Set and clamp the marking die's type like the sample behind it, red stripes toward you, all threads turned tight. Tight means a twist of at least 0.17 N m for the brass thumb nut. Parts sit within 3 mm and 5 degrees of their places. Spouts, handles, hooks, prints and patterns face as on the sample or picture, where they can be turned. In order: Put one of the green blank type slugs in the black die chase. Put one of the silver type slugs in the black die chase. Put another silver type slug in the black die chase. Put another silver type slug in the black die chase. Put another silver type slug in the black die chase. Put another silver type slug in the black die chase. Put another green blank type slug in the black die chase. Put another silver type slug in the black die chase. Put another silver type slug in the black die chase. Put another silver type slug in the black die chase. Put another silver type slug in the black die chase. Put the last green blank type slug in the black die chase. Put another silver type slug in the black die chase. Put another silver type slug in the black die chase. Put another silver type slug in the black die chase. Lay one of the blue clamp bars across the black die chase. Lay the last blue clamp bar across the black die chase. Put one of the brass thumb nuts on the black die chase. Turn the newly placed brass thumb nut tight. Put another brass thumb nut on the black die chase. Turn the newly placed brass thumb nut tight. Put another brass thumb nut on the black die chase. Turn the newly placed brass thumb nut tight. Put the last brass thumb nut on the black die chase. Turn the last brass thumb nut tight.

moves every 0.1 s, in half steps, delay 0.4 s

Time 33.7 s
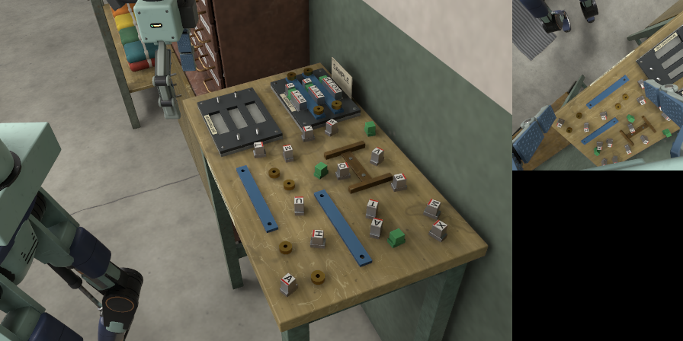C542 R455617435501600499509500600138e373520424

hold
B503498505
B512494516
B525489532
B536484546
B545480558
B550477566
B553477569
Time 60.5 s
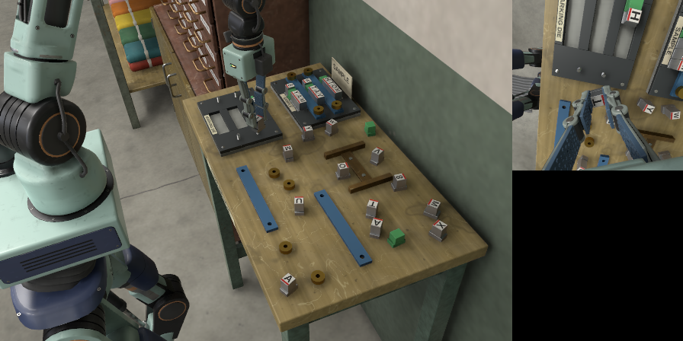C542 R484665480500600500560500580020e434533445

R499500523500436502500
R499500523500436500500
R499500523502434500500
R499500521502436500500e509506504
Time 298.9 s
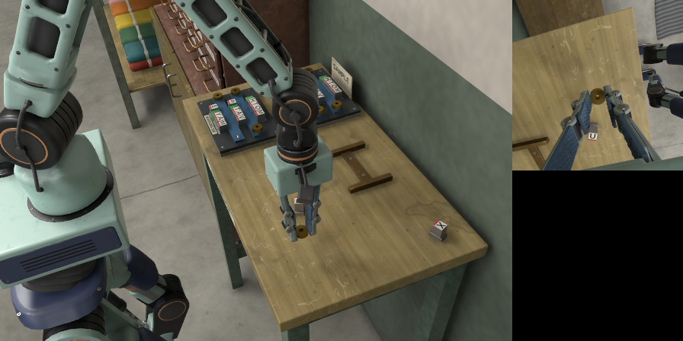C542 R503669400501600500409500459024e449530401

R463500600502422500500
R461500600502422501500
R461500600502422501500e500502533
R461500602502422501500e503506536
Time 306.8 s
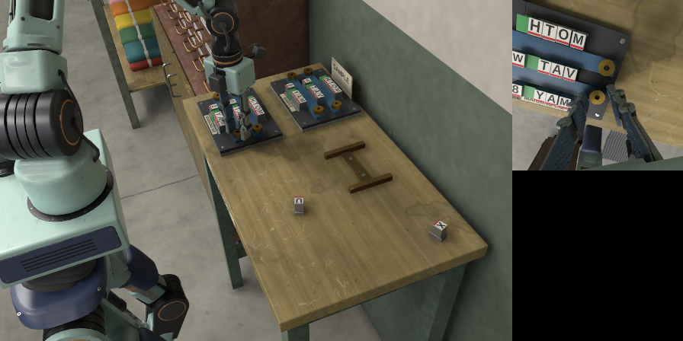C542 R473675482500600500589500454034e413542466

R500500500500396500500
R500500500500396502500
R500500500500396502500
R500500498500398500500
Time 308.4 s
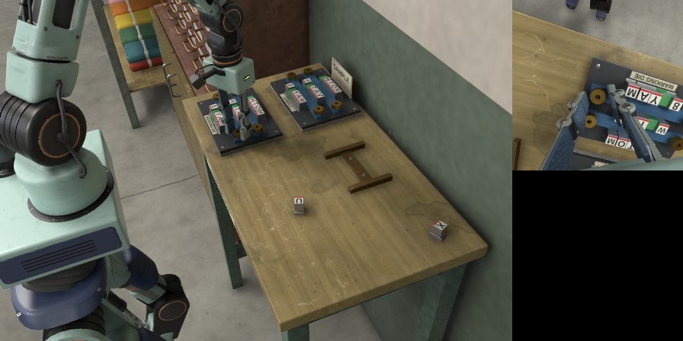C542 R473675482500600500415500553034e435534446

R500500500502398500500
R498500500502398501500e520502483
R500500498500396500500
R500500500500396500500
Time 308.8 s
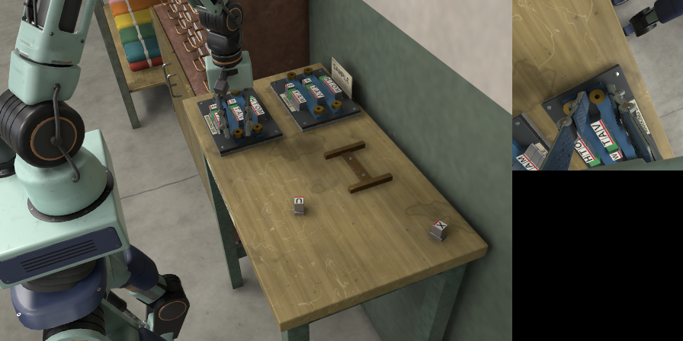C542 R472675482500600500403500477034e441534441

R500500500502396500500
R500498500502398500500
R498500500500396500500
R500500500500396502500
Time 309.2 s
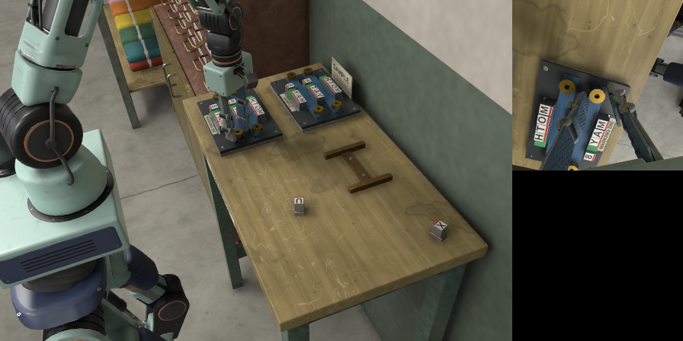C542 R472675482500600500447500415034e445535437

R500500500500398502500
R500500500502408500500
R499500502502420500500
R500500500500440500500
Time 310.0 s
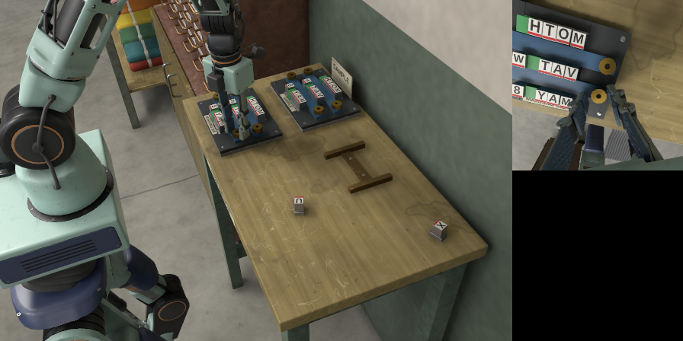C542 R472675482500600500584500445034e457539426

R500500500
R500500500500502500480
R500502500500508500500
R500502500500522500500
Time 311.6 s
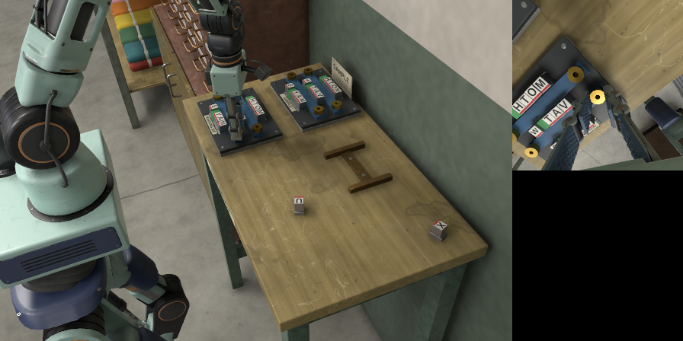C542 R473675482500600501477501403023e448535434

R498502500499604502500
R498502500498604500500
R498502500498606500500
R498502500498602500500
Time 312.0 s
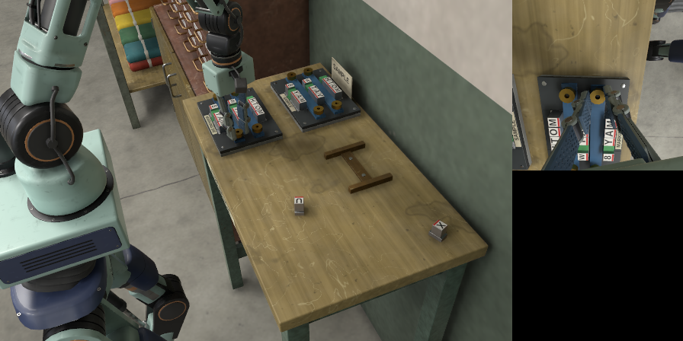C542 R473675482501600501409501458023e442534440

R500502500498604500500
R500502500498604500500
R500502500500604500500
R500500500500604500500
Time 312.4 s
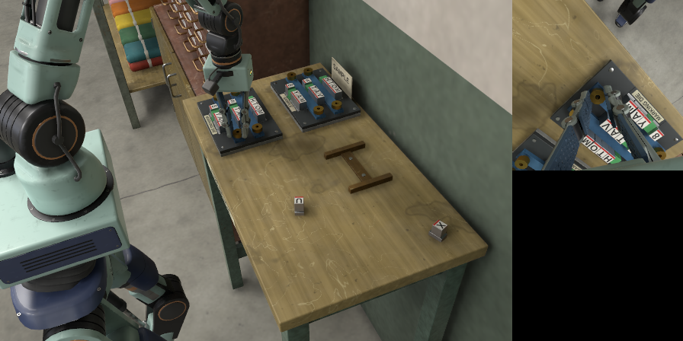C542 R472675482501600500406500535023e436534445

R500500500498604500500e470506528
R500500500498604500500
R500500500500604500500
R502500500498604499500
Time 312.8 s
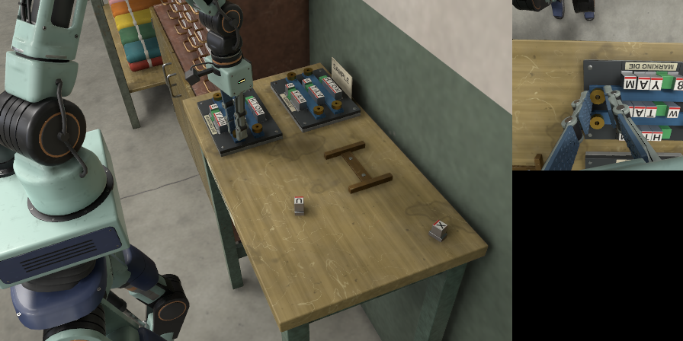C542 R472675482500600500459500591023e431535450

R502500500498602500500
R502500500500602500500
R502500500498602499500
R502500500498604499500
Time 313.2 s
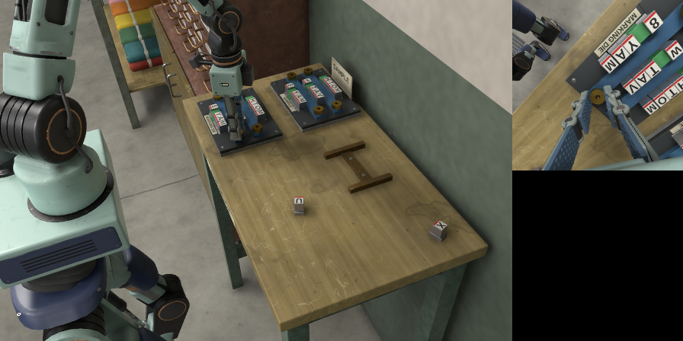C542 R472675482500600501527499596023e427536454

R502500500498604499500
R502500500500604500500
R502500500500604500500e466520531
R502500500498602499500
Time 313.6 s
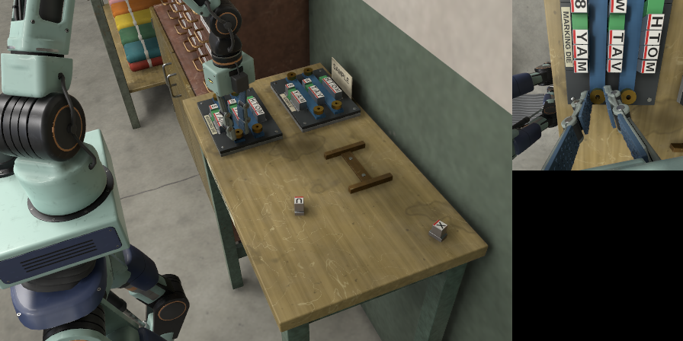C542 R472675482500600500591500540023e420538460

R502500500498594499500
R502500500498580499500
R502500500500562498500
R502500500500542498500
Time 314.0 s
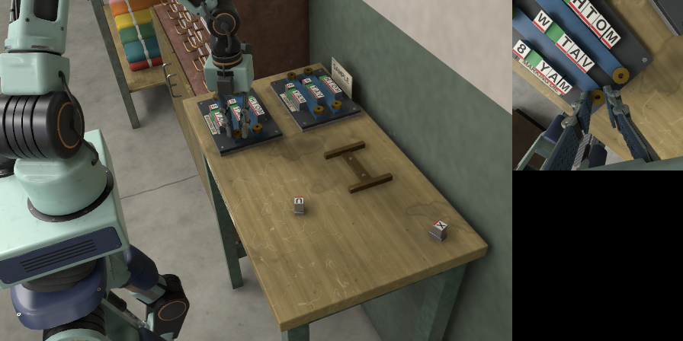C542 R472675482500600501593501464023e413542467

R502500500500522500500
hold
hold
R502500500500490500512
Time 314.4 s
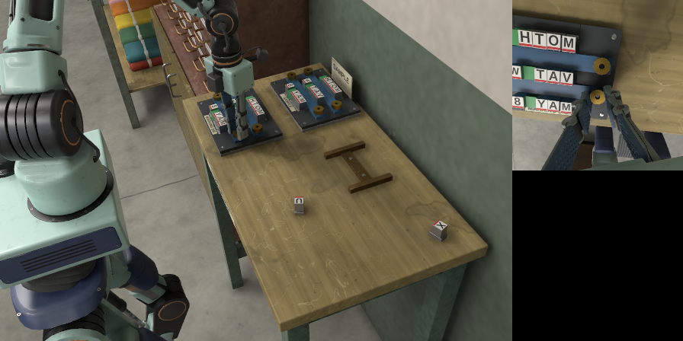C542 R472675482500600500563500423023e410545470

R502500500500476500500
R502500500500442500500
R498500499500410500500
R498500500500398500500
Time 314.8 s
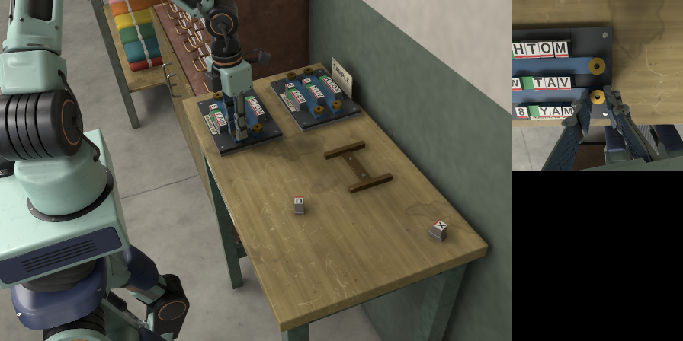C542 R472675482500600500555501417023e409546470

R498500500500396500500
R500500500500396500500
R500500498500396500500
R500500500500396500500
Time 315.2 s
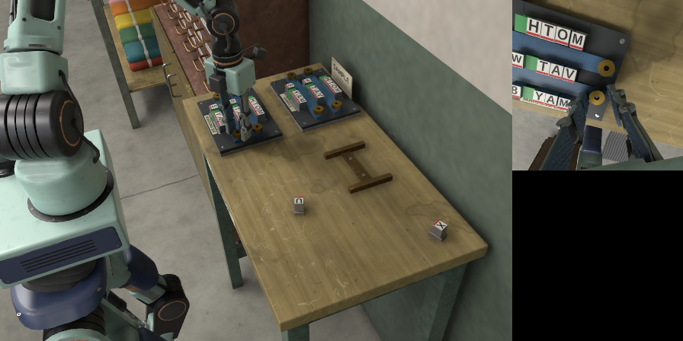C542 R473675482500600500584500445035e412543467

R500500500500398502500
R500500500500396502500
R500498500502396500500e521490478
R498500500502396500500
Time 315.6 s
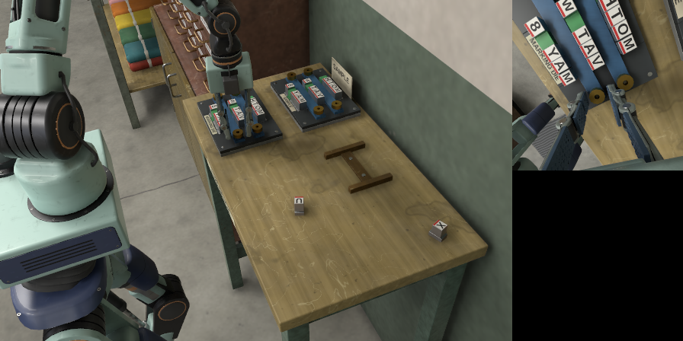C542 R472675482500600500598500521035e419539461

R498500500500398500500
R500500500500396502500
R500500500500396502500
R500500500500398500500
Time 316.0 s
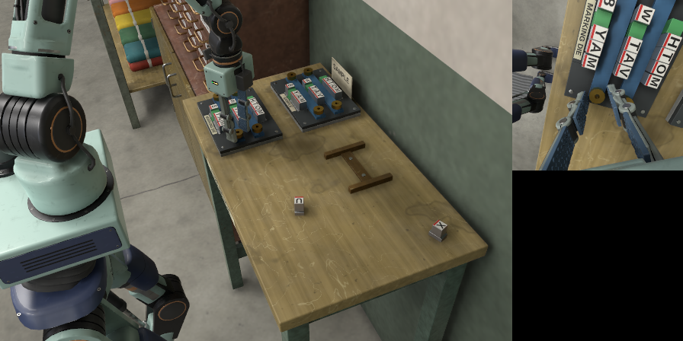C542 R473675482500600500554500584035e425536456

R500500500500398500500
R498500500500396500500
R500500500500398502500
R500500500500396502500
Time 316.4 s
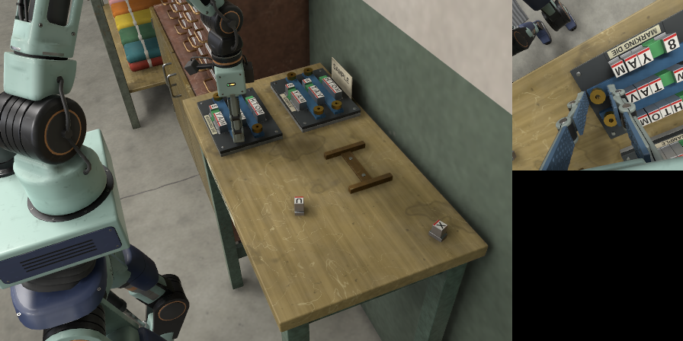C542 R472675482500600500478500598035e430535451

R500500500502398500500
R498500500502396500500
R498500500500396500500
R500500500500398502500
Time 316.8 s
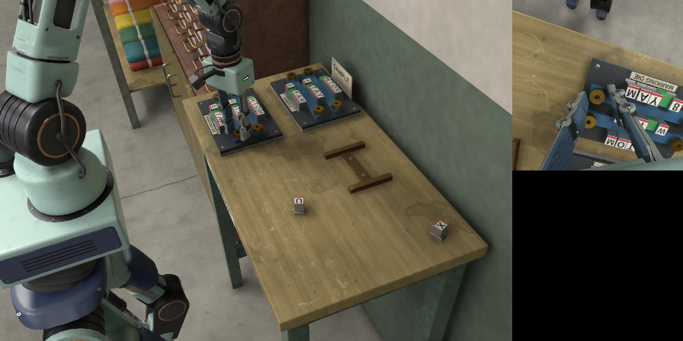C542 R472675482500600500415500553035e436534446

R500500500500396502500e522502480
R500500500502398500500
R500500500502396500500
R500500498500396500500
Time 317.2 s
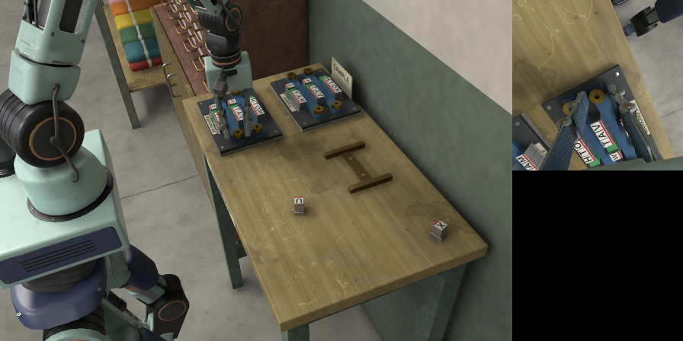C542 R472675482501600500403501478035e441534441

R500500500500396500500
R500500502500398502500
R500500500502398501500
R500500500502398500500
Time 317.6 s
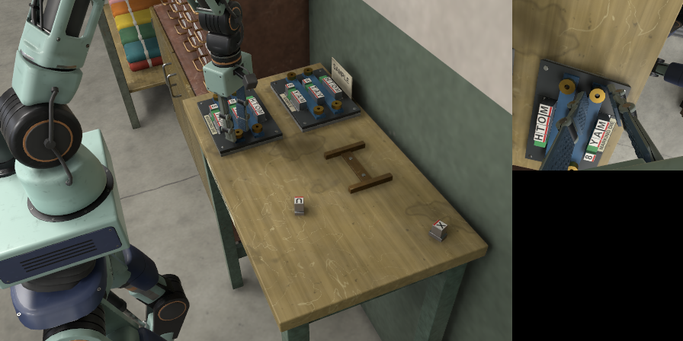C542 R472675482500600500447500415035e446535436

R498500499502400500500e522508480
R498500500500408500500
R500500500500418500500
R500500500500438502500
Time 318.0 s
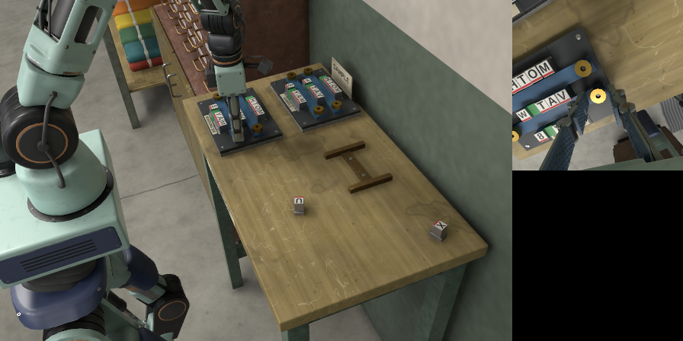C542 R473675482500600500524500403035e453537431

R500500500500458502500
R500500500502478500500e511506487
R500500500
hold
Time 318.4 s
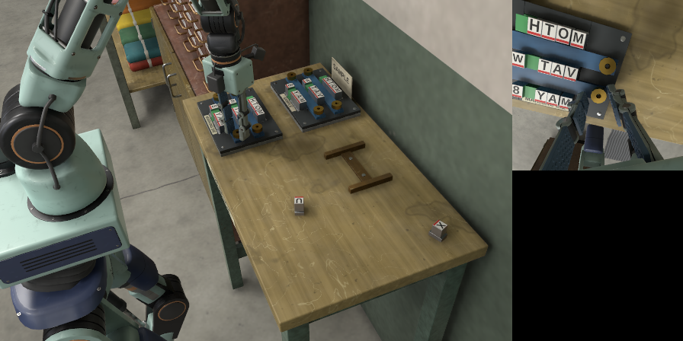C542 R472675482500600500584500446035e458539426

hold
R500502500500510500480
R500502500498524500500
R500502500498556500500
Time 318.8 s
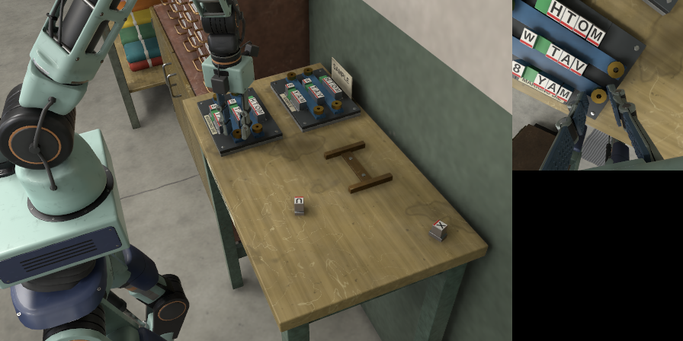C542 R472675482500600500591500458035e460540424

R498502500500588500500
R496500501500604500500
R498500500498606500500
R498502500498608500500
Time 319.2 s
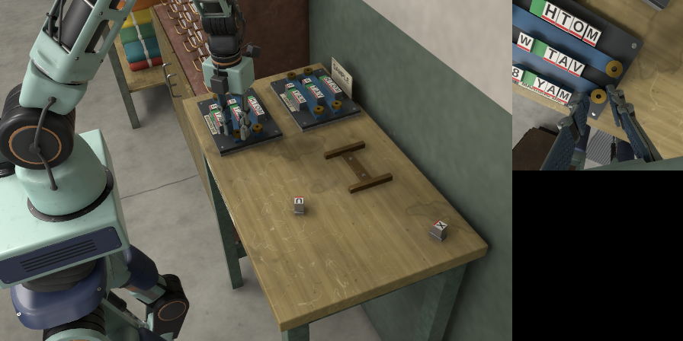C542 R473676482500600500584500446025e458540426

R498502500498608500500
R498502500498606500500
R498502500498606500500
R498502500498608500500
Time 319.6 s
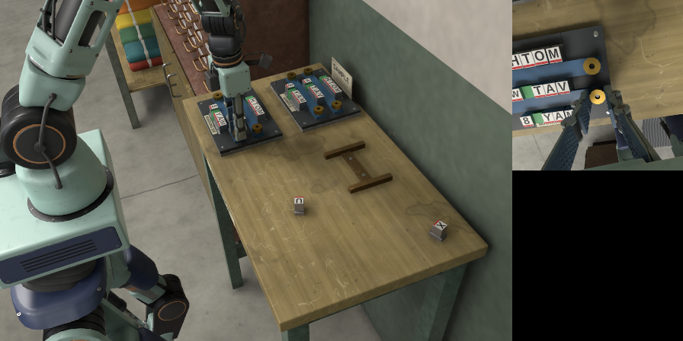C542 R473676482500600500533500406024e454537430

R498502500498608500500
R500500500498608500500
R500500498498606500500
R500500498498608500500
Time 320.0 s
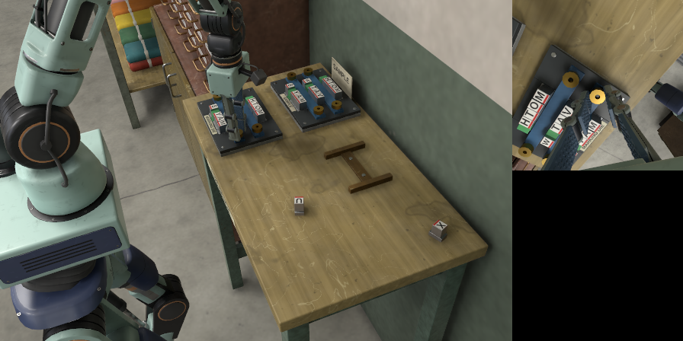C542 R473675482500600501455501411024e448535435

R499500496498608500491
R499500496498608500500
R500500498498608500500
R498500499498610500500e468502529
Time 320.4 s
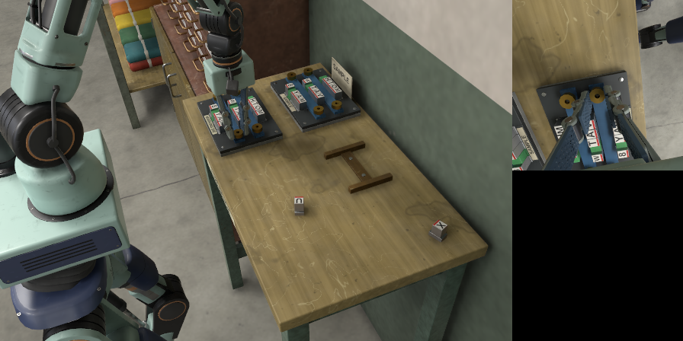C542 R472676482500600501405500470023e443535440

R500500500498608500500
R500500500498608500500
R500500500500608500500
R500500500500608498500
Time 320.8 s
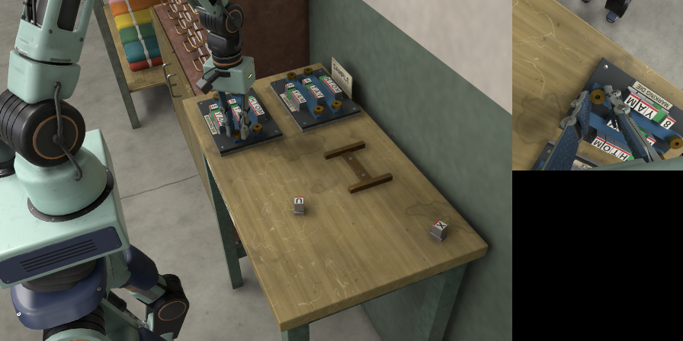C542 R473676482500600500412500547025e438534445

R500500500500606498500
R502500500500608500500
R502500500500606500500
R502500500498606500500
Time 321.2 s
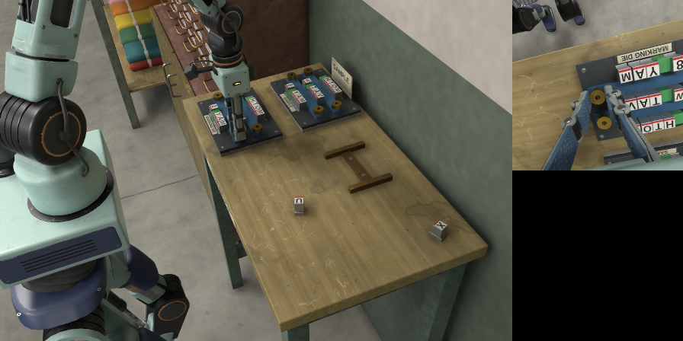C542 R472676482500600500483500599025e430535451

R500500500498608500500
R500500500500606498500
R500500500500604498500
R500500500500608500500e467518533
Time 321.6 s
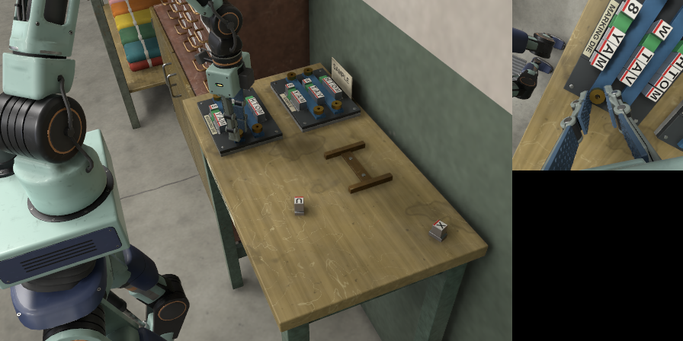C542 R473676482500600501551499586025e426536455

R502500500500606500500
R502500501500596500500
R502500501500580498500
R502500500500562498500
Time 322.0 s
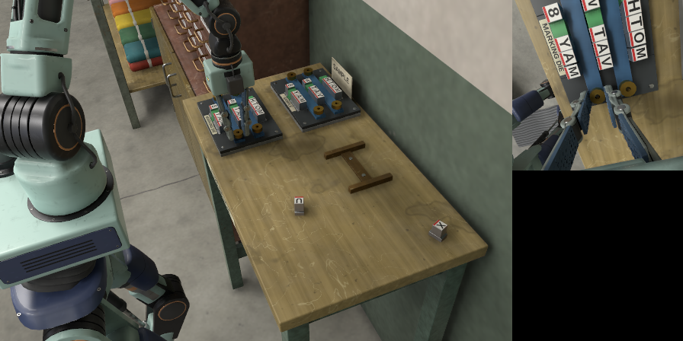C542 R472675482500600500597500524025e420538460

R501500498498546500500
R501500498500532500500
R502500500500518498500
hold
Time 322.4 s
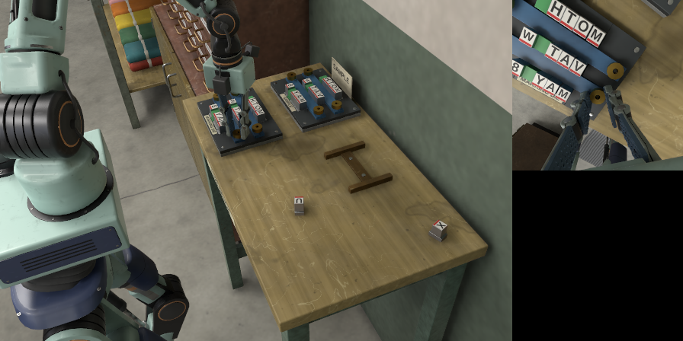C542 R472675482500600501589500455025e414542466

hold
R502500500500510500500
R502500500500522500500
R501500498500544500500
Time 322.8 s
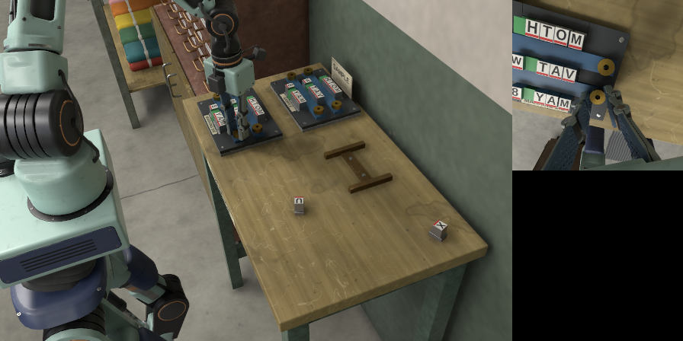C542 R472675482500600500575500434024e412543468

R501500498498560500500
R501500498498548500500
R501500498500526498500
R501500498500512498500
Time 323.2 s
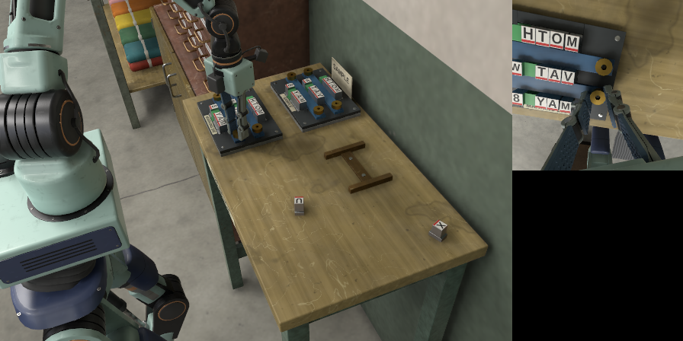C542 R472675482500600501569500428024e411544469

hold
hold
R501500498500504500511
hold
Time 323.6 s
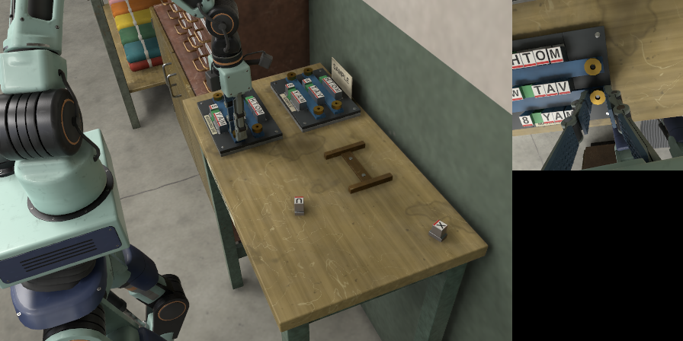C542 R472675482500600500544500410023e409546471

hold
R498502500
R498500500
R498492500
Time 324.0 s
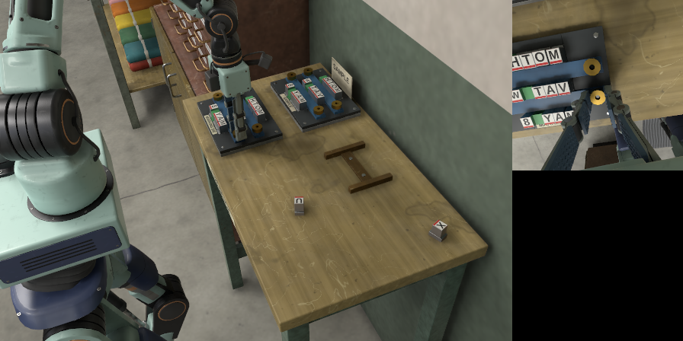C542 R472675482500600500542500409024e409546471

R500482500
R501466498
R504448493
R507436480
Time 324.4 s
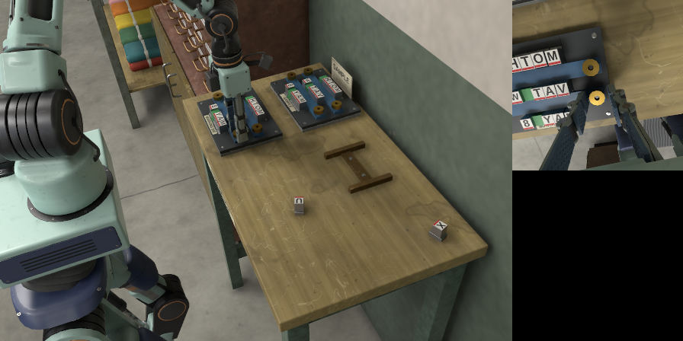C542 R472675482500600500541500409035e408546471

R514430466
R522430449
R529432435
R532442428
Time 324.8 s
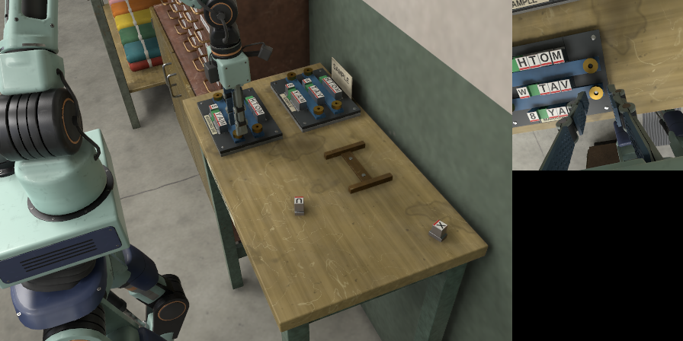C542 R473668481500600500541500409035e406542467

R530456431
R524474440e512490481
R520490454
R514498472
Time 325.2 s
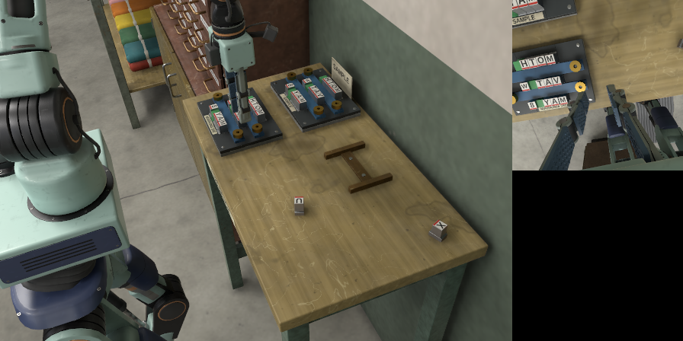C542 R477652470500600501541500409035e405533456

R509498485
R503500495
hold
hold
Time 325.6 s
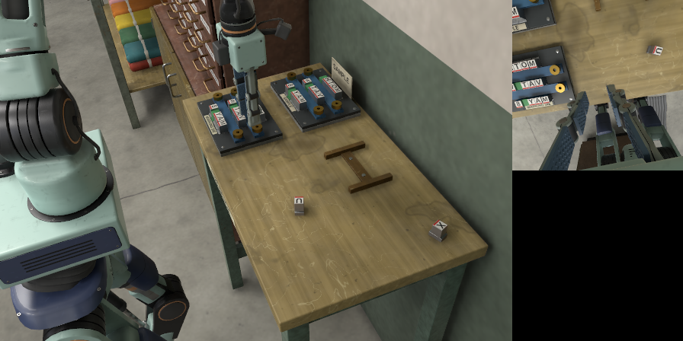C542 R483646457500600501541501409035e408530450

R500500500
hold
hold
hold
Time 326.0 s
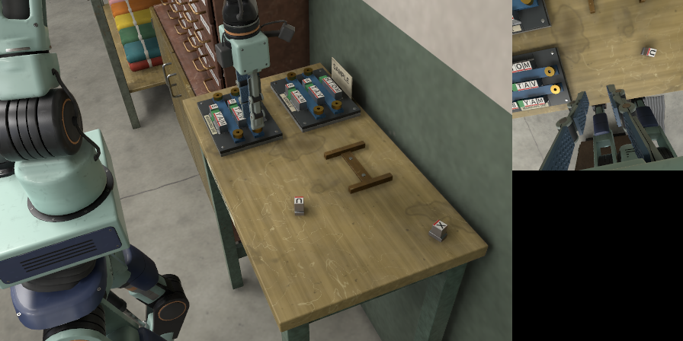C542 R484646455500600500541500409035e409530450

hold
hold
hold
hold
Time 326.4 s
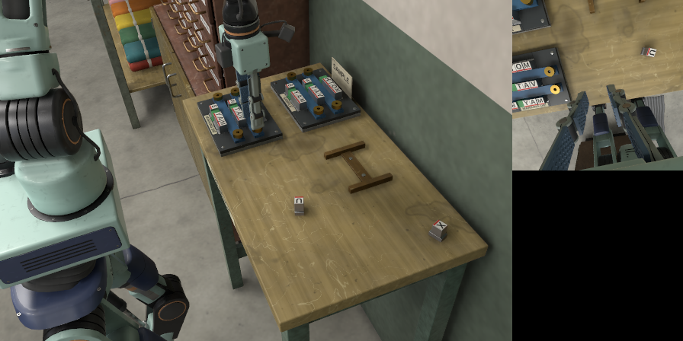C542 R484646455500600500541500409035e409530450

hold
hold
hold
hold
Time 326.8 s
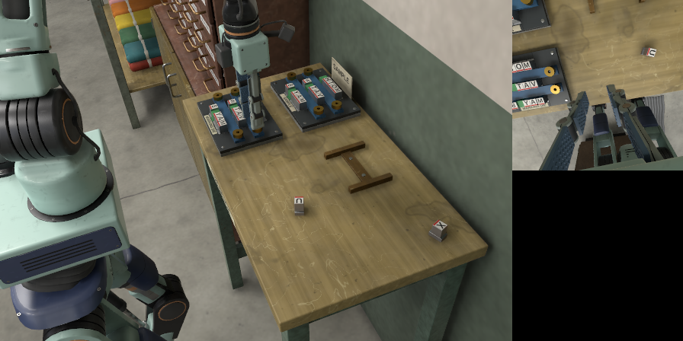C542 R484646455500600500541500409035e409530450

done
